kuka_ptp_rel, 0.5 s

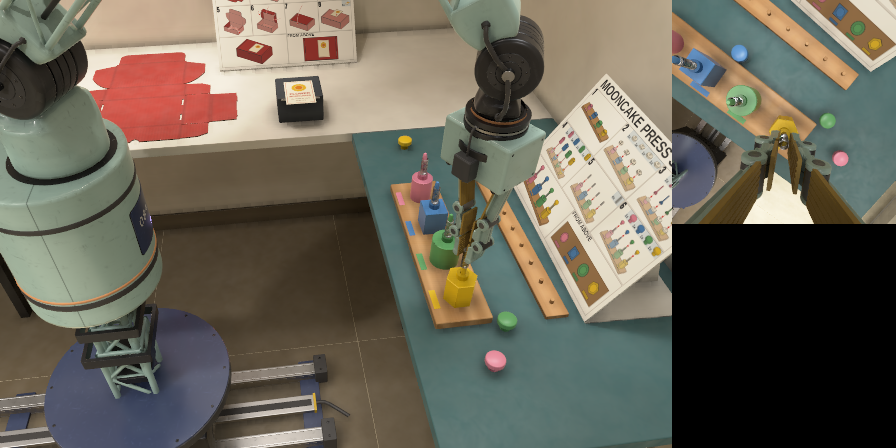R joints 23 40 105 0 35 -52, 732 -293 951, 0 0 -100, 49 -87 0, 14. Torso joints 155. Base. Camera 417 -946 1627, 10 73 -67, 99 -14 0

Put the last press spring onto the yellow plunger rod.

PTP_REL {A1 0.01, A2 1.12, A3 0.32, A4 0.01, A5 -1.43, A6 -0.01}
GRIP(8.1)
